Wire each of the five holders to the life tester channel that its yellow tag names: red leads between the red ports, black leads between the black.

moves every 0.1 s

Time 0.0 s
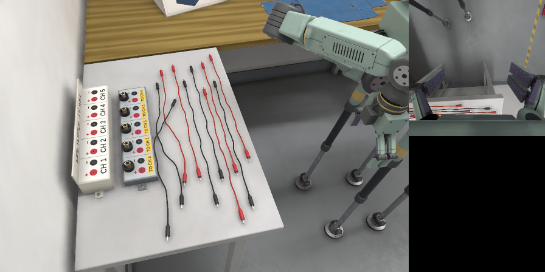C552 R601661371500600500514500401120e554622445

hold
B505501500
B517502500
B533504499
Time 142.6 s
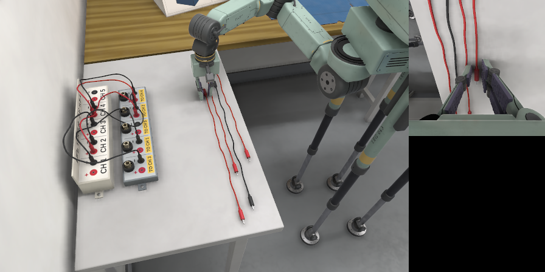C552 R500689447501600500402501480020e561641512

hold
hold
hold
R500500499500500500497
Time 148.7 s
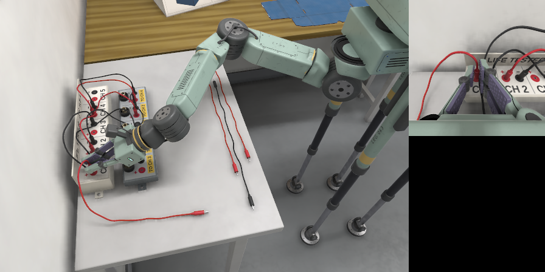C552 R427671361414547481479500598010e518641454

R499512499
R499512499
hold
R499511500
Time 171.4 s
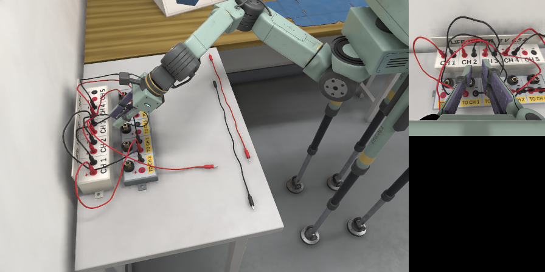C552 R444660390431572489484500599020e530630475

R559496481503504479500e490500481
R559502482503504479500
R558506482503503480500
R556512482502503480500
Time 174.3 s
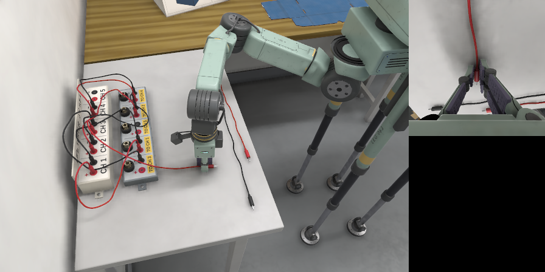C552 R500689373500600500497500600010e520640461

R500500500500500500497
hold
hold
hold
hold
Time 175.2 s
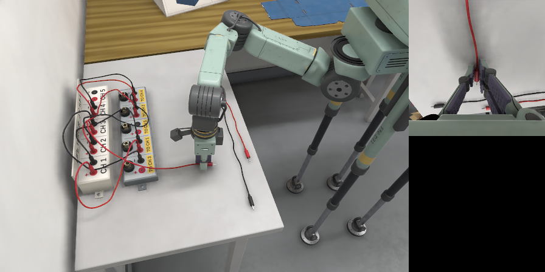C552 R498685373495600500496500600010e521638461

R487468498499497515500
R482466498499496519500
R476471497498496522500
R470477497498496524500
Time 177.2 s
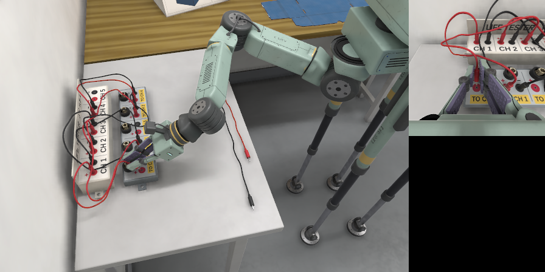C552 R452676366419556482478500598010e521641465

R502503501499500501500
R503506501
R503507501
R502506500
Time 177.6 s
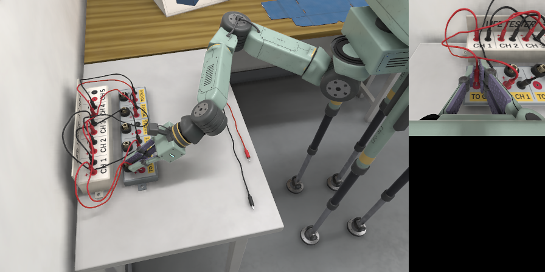C552 R453678366419556482478500598010e522643466

R501504500
R501503500
R503503500
R506502501
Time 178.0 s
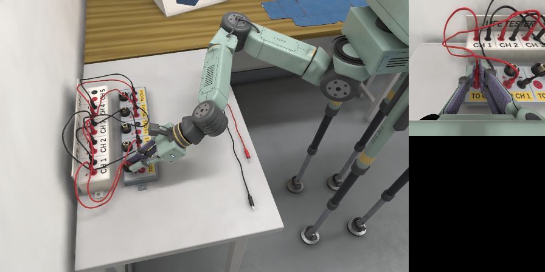C552 R453678366418555482479501598010e521643466

R509501501
R509500501
R509500501
R508500501500499499495
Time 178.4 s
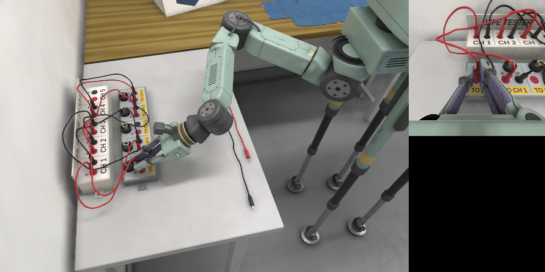C552 R457678367418555482478500598010e522642467

R505502500
R502503499500500499500
hold
hold
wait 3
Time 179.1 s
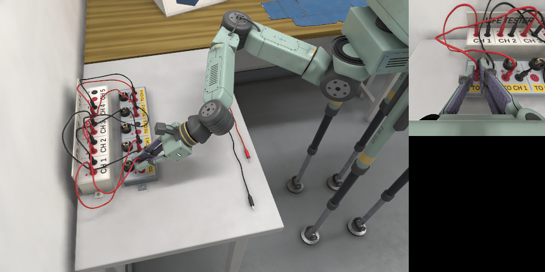C552 R457678367419555482478500598010e522643467

R500505499
R500508499
R500511499
R500512499e500501501
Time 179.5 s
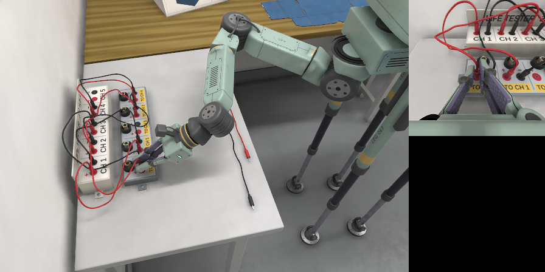C552 R457680367418555482478500598010e522644467

R500510499e500501501
hold
hold
R500505499
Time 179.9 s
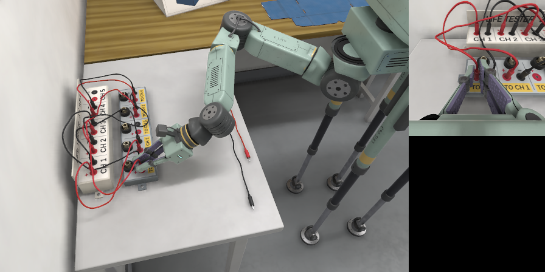C552 R457680367418554482478500598010e522643467

R500501499500500498510
R500501499500500498507
hold
R500499500
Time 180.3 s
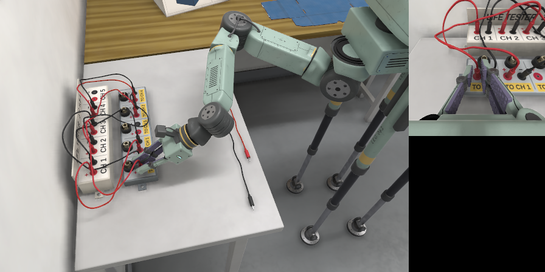C552 R457680367419556482478500598017e522643467

hold
R502497501
R504493502500499500503
R509488505500497499500
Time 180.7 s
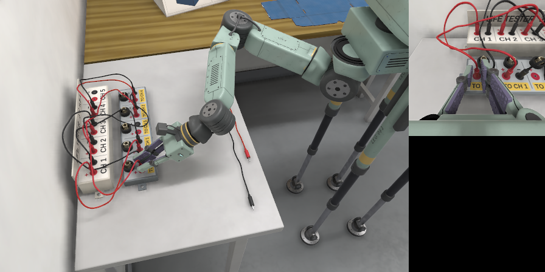C552 R459678367419556481477500597019e522642468

R512485510501495497500
R514483518502490493500
R515484524503486491500
R517485531504482489500
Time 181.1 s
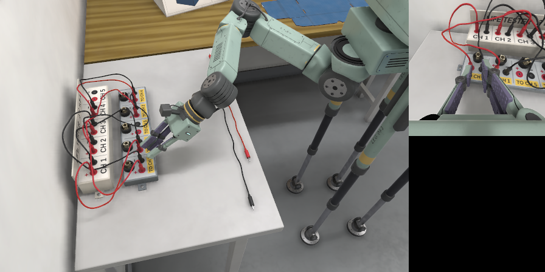C552 R465671376429564471462500593020e529639479

R519488535505480488500
R520490541506479488500
R522492544507479489500
R524494546508479490500
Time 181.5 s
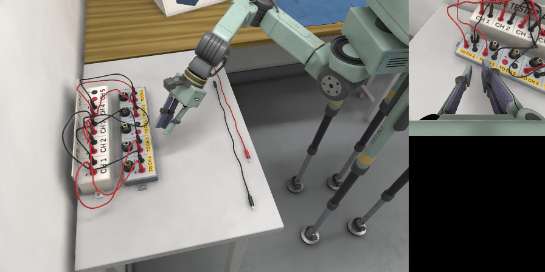C552 R474667393451577460437500577020e541640495

R526496550509478489500
R528498553510478490500
R529500555511478490500
R529502555512478491500
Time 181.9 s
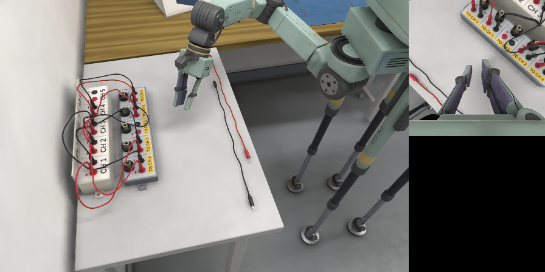C552 R486666416475588460416500554020e552644506

R528504552512478493500
R527507550513479494500
R526509548513479494500
R525511546514479495500
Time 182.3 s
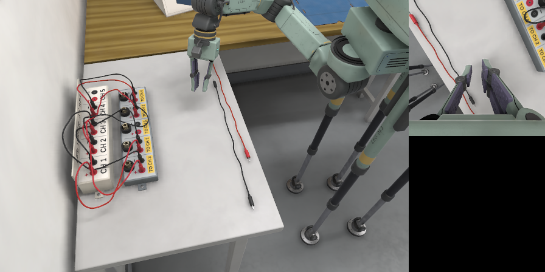C552 R497669436492596471403500525020e560646512

R523513542514479496500e521486508
R521517538514479497500e527474507
R520519535514479499500e525479506
R516521528513482500500e516494505
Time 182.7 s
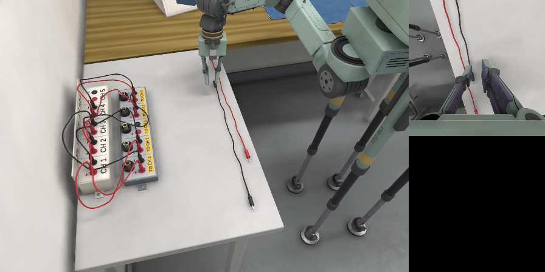C552 R506676452500599490400500495020e570639515

R512520521511485500500e513495504
R508516514507489500500e512490502
R505510509504493500500e509489500
R502505504e505494500
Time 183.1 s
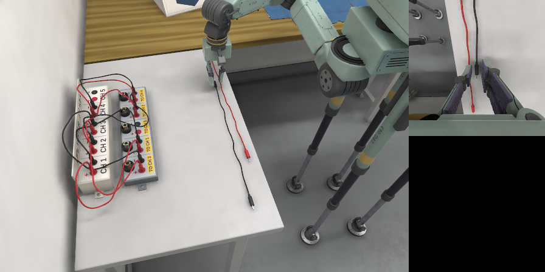C552 R509682457501600499402501481020e575636516

R501503501501499500500
hold
hold
R500504500500499501500
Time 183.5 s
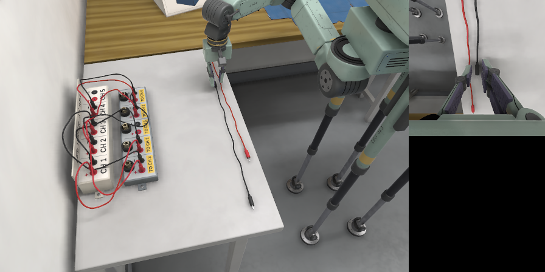C552 R509683457501600500402501481020e576636516

R499509500500498501500
R500513500
R500514500500499500500
R500511500500499500500
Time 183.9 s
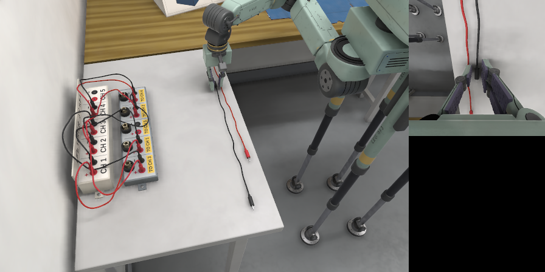C552 R509688457500600500402500478020e576638517

R500507500
hold
R500502500
R500502500500500500489
hold
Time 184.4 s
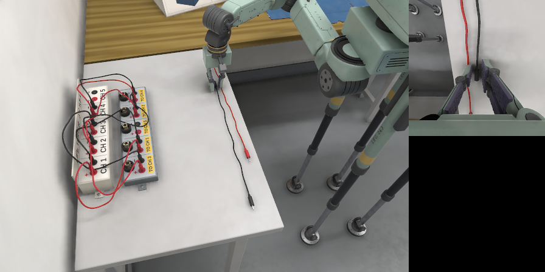C552 R509689457500600500402500478020e576639517

hold
R499502500
hold
hold
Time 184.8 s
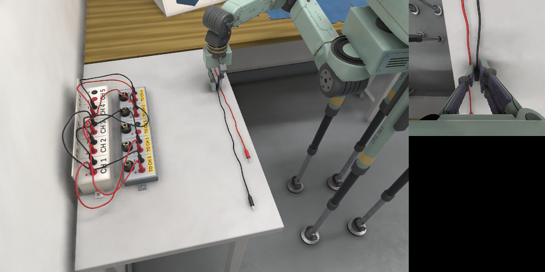C552 R509689457500600500402500478011e576639517

R499502500500500501497
hold
hold
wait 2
R498499500
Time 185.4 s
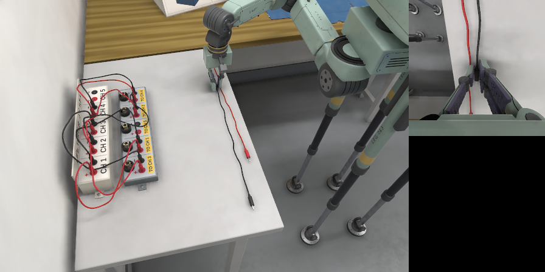C552 R509689457500600500402500478010e576639517

R498494500499501500500
R497483500497505499500
R494471500494509499500
R488461500491514499500
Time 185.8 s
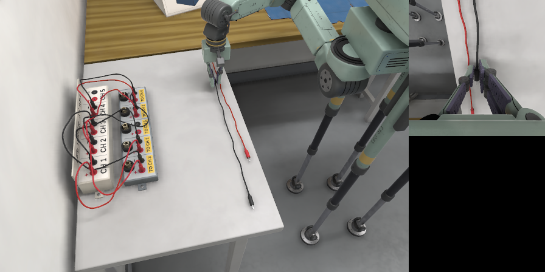C552 R507682457501600495401500485010e576637517

R482456499488518499500
R475457498486520500500
R467461496486521501500
R458467495486522502500
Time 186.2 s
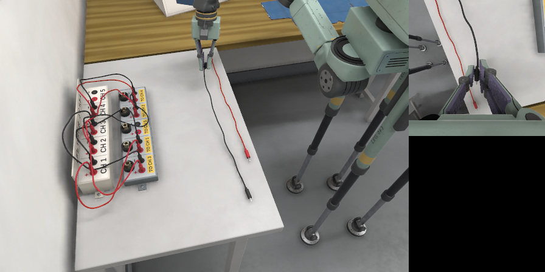C552 R497664457497597477401500513010e573633515

R452472493485522504500
R448479492485522505500
R443484491486522506500
R441491490487522508500
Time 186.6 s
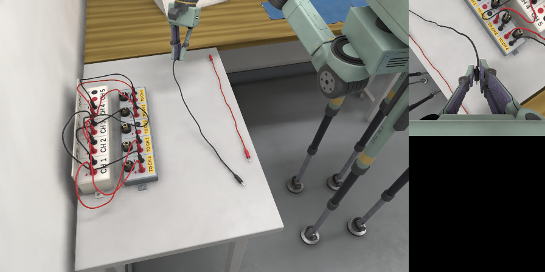C552 R476654453482590460410501543010e564633510

R440495490488522509500
R441499490489521509500
R440503488489522511500
R441508487489522512500e487507494
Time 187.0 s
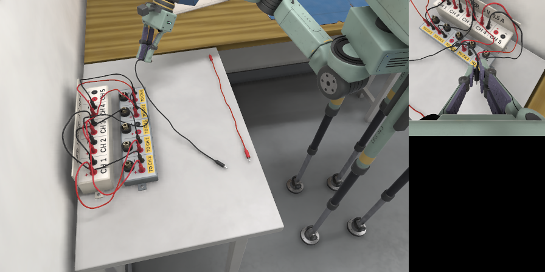C552 R450653449458579455428501569010e556636506

R443511487490522513500
R445514487492523514500
R450517486493523514500
R458518486494522514500
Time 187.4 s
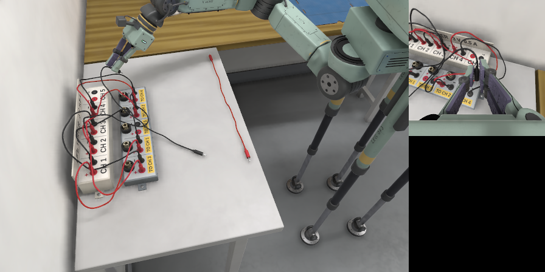C552 R427658443431563464454500589010e550637502

R465519486495520514500
R470517487496516512500
R472515488497511509500
R475511491499507506500
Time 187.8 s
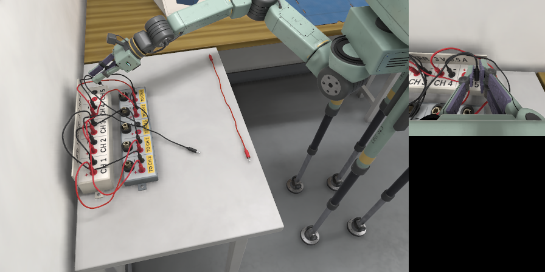C552 R413665438416549478475501597010e544635496

R479508493
R486504495500501501500
R491503498
hold
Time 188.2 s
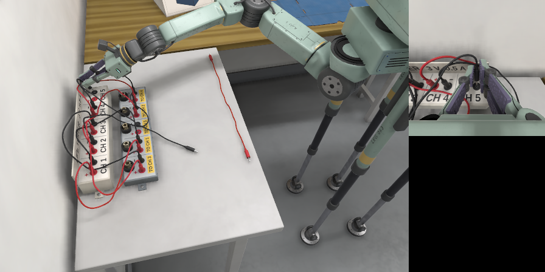C552 R407667436414547481478501598010e538638492

hold
hold
R501503499
R502506499
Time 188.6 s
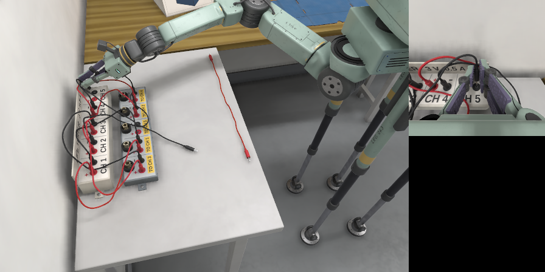C552 R407668436414547481478500598010e538638492

R502507499
R502506500
R502505500
hold
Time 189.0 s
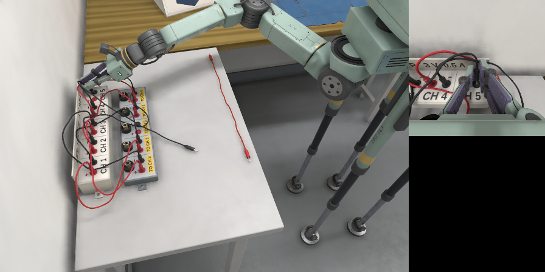C552 R407670436414547481478500598010e539639493

R503503500500500500500
R505503500
R507502501
R508501501
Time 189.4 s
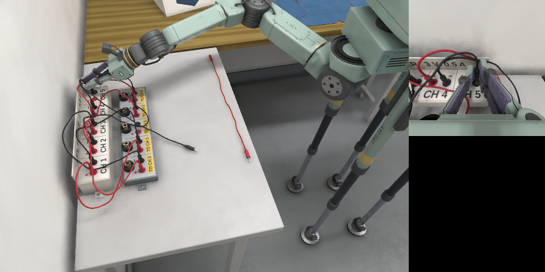C552 R409669436413546481479500598011e540639494

R507501500
R506501500500500499495
R504503500
R501504500
